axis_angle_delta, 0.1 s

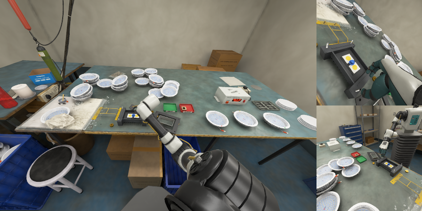R 521 -394 99, 5 -4 -100, 92 -39 6, 43, tips 15 14 125, 23 74 126, 6 70 126, -10 40 66, -22 39 59. Base. Head -45 38. Camera 89 -65 643, 51 -56 -66, -70 -71 5

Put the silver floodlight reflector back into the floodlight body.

position: -2.7 -1.4 -0.8; rotation: -0.12 -0.12 -0.99 8.6; gripper: 2.6; thumb: 0.0 1.0 0.0; index: 0.0 -0.9 0.0; middle: 0.0 -0.5 0.0; ring: 0.0 0.0 0.0; little: 0.0 0.0 0.0
base: 0.0 0.0 0.0
